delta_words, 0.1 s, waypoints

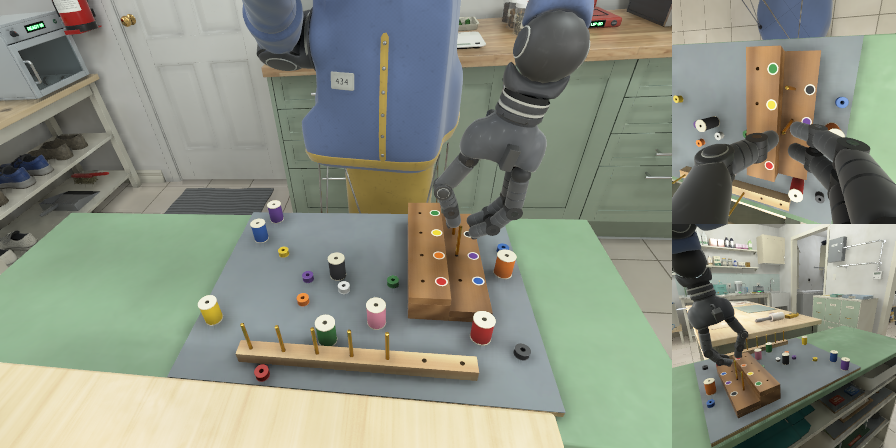R 175 388 494, -25 97 5, 96 25 -14, 13, tips 0 -18 177, 15 17 178, -15 16 178. Camera 509, -5 61 79, 100 9 0

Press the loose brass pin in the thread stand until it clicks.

R right 0 tipaway 0 close 2t500501499i500500500m500500500
